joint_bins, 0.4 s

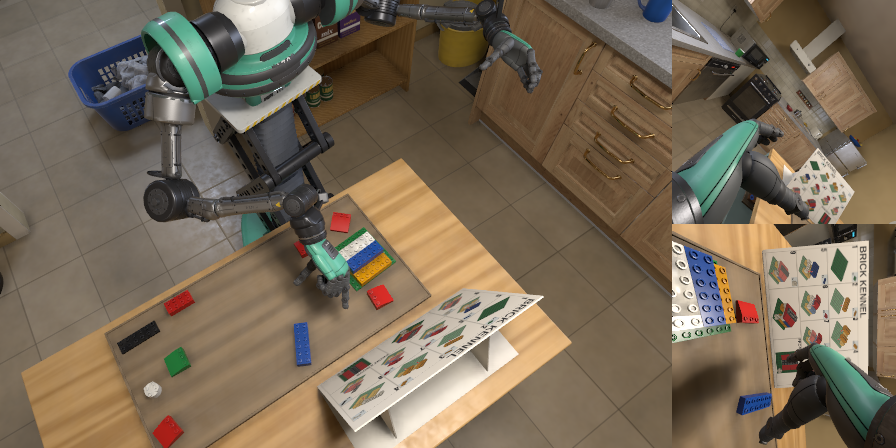R joints 33 38 -33 108 15 -85 -2, 538 -265 1015, 14 -56 -82, 92 38 -11, 72, tips 15 -12 123, 16 106 124, 6 43 74, -10 40 66, -21 39 59. L joints -11 44 32 106 -66 46 -149, 475 377 1190, 39 -92 -2, -92 -39 2, 96, tips 15 12 123, 21 -106 124, 4 -106 125, -13 -107 122, -28 -104 102. Torso joints 362. Base. Camera 892 -485 2014, -40 31 -86, 66 75 -4

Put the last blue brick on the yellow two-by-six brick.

136 113 126 104 95 108 164 191 128 128 128 128 128 128 128 128 128 128 128 128 128 128 128 128 128 128 128 128 128 128 255 128 128 128 128 128 128 128 128 128 128 128 128 128 128 128 128 128 128 128
